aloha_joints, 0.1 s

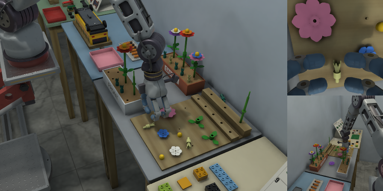R joints 52 43 104 -14 26 51, 627 -477 50, 0 -17 -99, -1 -99 17, 22, tips 18 -19 131, 18 19 130, -18 19 130, -18 -19 130. Torso joints 408. Base. Camera 282 -1105 734, 33 69 -64, 90 -43 0
[0.900, 0.747, 1.822, -0.245, 0.454, 0.897, 0.18, 0.018, -0.019, 0.131, 0.018, 0.019, 0.130, -0.018, 0.019, 0.130, -0.018, -0.019, 0.130, 0.408, 0.000, 0.000, 0.000]

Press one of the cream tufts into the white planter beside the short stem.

[0.907, 0.788, 1.809, -0.258, 0.426, 0.904, 0.18, 0.018, -0.019, 0.131, 0.018, 0.018, 0.130, -0.018, 0.020, 0.130, -0.018, -0.019, 0.130, 0.408, 0.000, 0.000, 0.000]
